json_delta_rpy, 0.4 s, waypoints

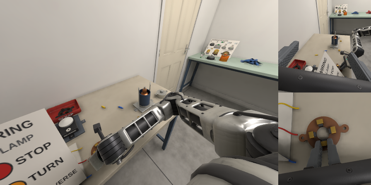R 350 10 21, 45 21 -87, 42 -91 0, 13. L 332 315 444, 45 -87 -18, -87 -40 -29, 110. Base. Head -29 36. Camera 117 -43 476, 71 -39 -59, -49 -87 0

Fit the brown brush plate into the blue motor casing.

{"right": {"position": {"x": 0.1, "y": 0.0, "z": 10.9}, "grip": 0.00}}
